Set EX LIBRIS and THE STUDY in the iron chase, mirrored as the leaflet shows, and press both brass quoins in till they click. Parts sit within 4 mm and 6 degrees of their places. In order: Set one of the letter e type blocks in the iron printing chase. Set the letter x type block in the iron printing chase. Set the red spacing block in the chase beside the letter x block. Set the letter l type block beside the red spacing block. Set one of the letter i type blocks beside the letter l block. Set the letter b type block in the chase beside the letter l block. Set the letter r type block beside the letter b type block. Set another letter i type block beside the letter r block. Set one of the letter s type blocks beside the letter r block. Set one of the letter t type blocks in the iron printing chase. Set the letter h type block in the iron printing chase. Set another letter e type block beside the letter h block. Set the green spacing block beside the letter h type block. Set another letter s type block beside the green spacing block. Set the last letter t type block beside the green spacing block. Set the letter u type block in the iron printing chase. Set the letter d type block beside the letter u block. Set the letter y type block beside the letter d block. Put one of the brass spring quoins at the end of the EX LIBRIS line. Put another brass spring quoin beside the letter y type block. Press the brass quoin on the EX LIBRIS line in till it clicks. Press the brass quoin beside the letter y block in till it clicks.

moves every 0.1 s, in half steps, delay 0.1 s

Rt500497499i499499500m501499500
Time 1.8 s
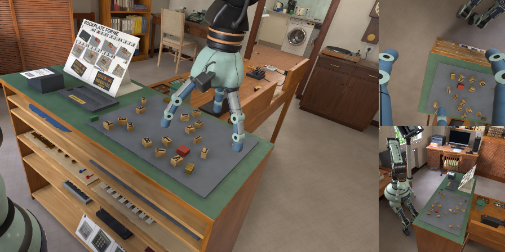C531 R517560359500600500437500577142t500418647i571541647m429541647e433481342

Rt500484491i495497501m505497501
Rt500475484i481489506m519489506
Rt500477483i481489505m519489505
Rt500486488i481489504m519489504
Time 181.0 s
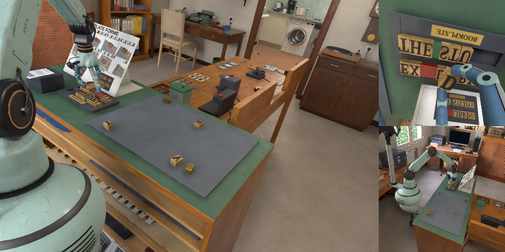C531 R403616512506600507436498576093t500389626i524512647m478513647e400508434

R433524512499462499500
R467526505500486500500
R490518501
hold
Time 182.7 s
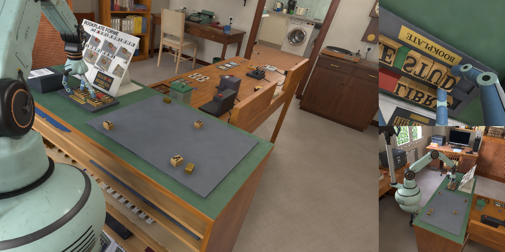C531 R391628513500600499420501560093t500389626i523512647m477513647e395518441

hold
hold
Ri503502500m496502500
Ri503502499m497502500
Rm497502499
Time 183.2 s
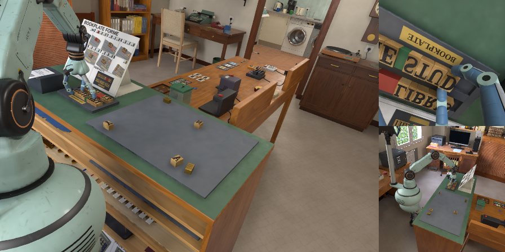C531 R392628513499600497420501559094t500389626i524512647m477513647e395519442

Ri503502500m497502500
Ri505503501m496502500
Ri505503501m495502501
Ri505503500
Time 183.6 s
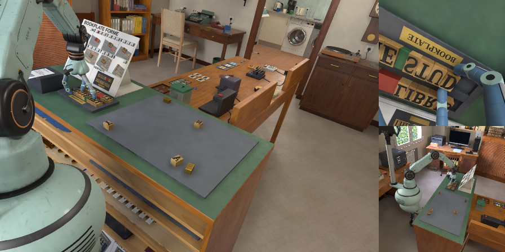C531 R392628513499600498420501559099t500389626i528515647m475515646e395519442

Rm497500501
Ri502501500m498499501
Rm499498501
hold
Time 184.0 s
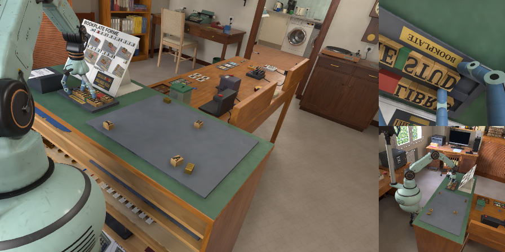C531 R392628513499600498420501559103t500389626i533518647m475515647e395519442

Rm499498501
R501498499m499499501
R501482499m498500501
R506462495500504500500m498502500
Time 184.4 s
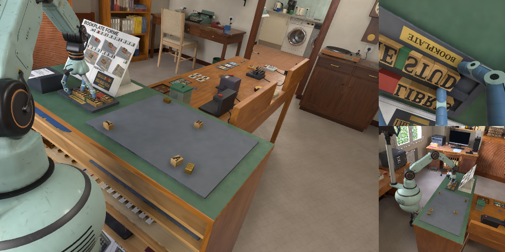C531 R392628513499600498420501559102t500389626i533518647m475513648e395519442

R523450472500516500500m500502499
R543448443500532500500i500501500
R560464420499552499500
R570484408499570499500
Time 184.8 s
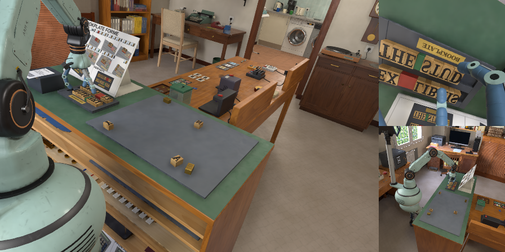C531 R397618507499600498428500569103t500389626i533518647m474515647e398509435

R572496406500580497500
R569500409500582497500i500500499
R565500413499582499500
R563500414499582499500
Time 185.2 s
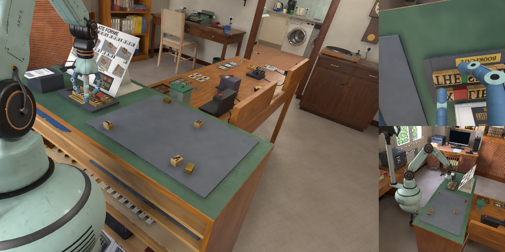C531 R410616489499600499470500595103t500389626i533518647m474515647e403497422

R569500409499582499500
R572500406499580499500
R571504405499570499500
R565512413499556499500
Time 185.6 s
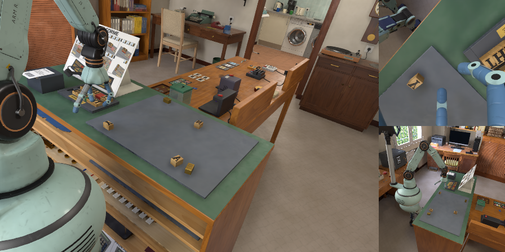C531 R427616467499600500539500592103t500389626i532518646m474515647e408490412

R546522440499532499500
R523526472499512499500
R509518489
hold
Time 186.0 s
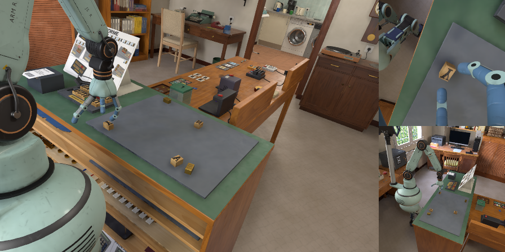C531 R438620453499600500563500577103t500389626i532518646m474515647e412488408

hold
hold
Ri496498500m498501500
hold
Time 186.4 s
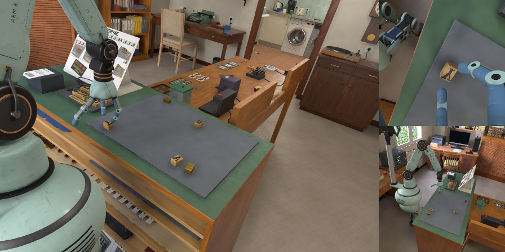C531 R438621453500600500563500578103t500389626i532518646m474515647e412488409

Ri496498500
hold
hold
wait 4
R500518500500498500500
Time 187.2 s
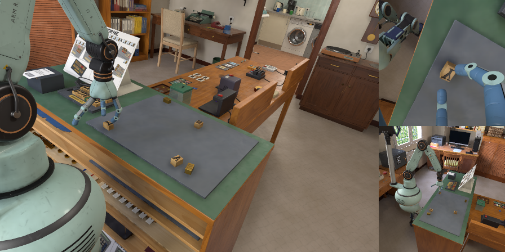C531 R438621453500600500563500578101t500389626i528516646m472516647e412488409

R501536501500494500500
R501536501
R500528500
R499516499
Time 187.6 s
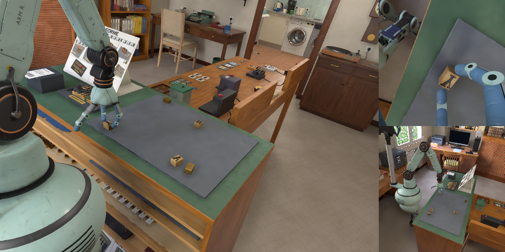C531 R438628453500600499561501579101t500389626i528516646m472516647e414491413

R500504500
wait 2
Ri497499501m504498500
hold
Ri497498500m504498500
